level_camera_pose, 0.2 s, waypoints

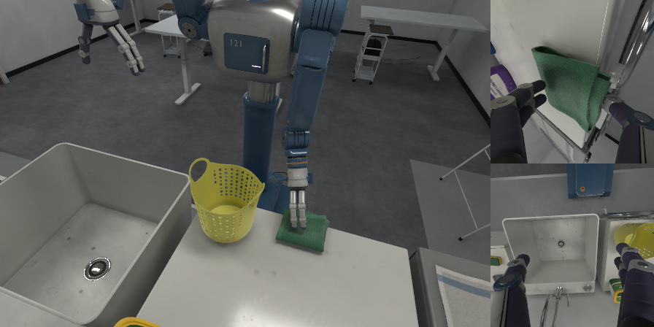R -314 258 650, 0 100 0, 95 0 -31, 126, tips 0 -75 146, 12 74 147, -12 74 147. L 182 624 479, 10 76 -64, 31 59 75, 79, tips 0 49 146, 12 -48 147, -12 -48 147. Camera 650, 2 66 75, 100 -4 0
R421564413500600500595500469126t500500500i500500500m500500500 L546656370510576436531559575079t500500500i500500500m500500500

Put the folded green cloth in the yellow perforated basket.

L545653369509578438531557576080m500499500
